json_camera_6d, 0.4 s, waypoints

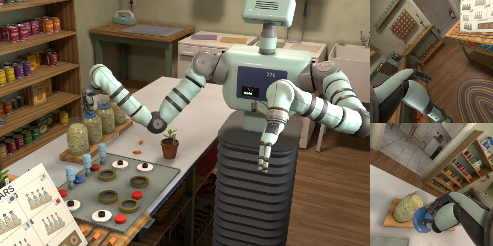R -399 -50 1823, -2 92 38, -62 -31 72, 11, tips 13 28 104, 18 52 105, 3 51 105. L 231 110 1247, -2 92 39, 34 -36 87, 81, tips 13 10 103, 18 -89 104, 3 -90 105. Base. Camera 901, 2 -92 -39
{"right": {"position": [-0.399, -0.050, 1.823], "rotation": [-0.786, 0.220, -0.577, -0.617, -0.311, 0.723], "gripper": 0.011, "thumb": [0.013, 0.028, 0.104], "index": [0.018, 0.052, 0.105], "middle": [0.003, 0.051, 0.105]}, "left": {"position": [0.231, 0.110, 1.247], "rotation": [-0.939, -0.149, 0.309, 0.343, -0.358, 0.868], "gripper": 0.081, "thumb": [0.013, 0.010, 0.103], "index": [0.018, -0.089, 0.104], "middle": [0.003, -0.090, 0.105]}, "base": [0.000, 0.000, 0.000]}

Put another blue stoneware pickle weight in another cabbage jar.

{"right": {"position": [-0.420, -0.103, 1.929], "rotation": [-0.939, 0.115, -0.324, -0.344, -0.371, 0.863], "gripper": 0.000, "thumb": [0.014, 0.037, 0.101], "index": [0.017, 0.044, 0.103], "middle": [0.003, 0.049, 0.104]}, "left": {"position": [0.230, 0.110, 1.247], "rotation": [-0.939, -0.149, 0.309, 0.343, -0.359, 0.868], "gripper": 0.081, "thumb": [0.013, 0.010, 0.103], "index": [0.018, -0.089, 0.104], "middle": [0.003, -0.090, 0.105]}, "base": [0.000, 0.000, 0.000]}
